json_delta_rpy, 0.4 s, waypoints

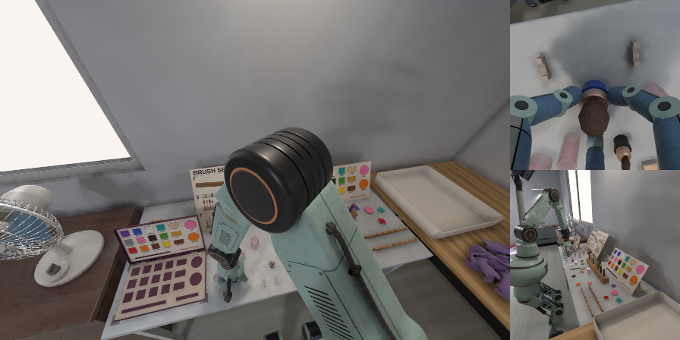R 279 230 10, 0 -1 -100, 63 77 -1, 28, tips 0 -23 147, 19 11 147, -18 11 147. Base. Camera 56 193 730, 73 -15 -67, -20 -98 0

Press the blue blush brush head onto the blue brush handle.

{"arm": {"grip": 0.07, "thumb": {"thumb_x": 0.0, "thumb_y": 9.3, "thumb_z": -3.9}, "index": {"index_x": -10.6, "index_y": -6.4, "index_z": -4.5}, "middle": {"middle_x": 11.4, "middle_y": -6.3, "middle_z": -5.6}}}
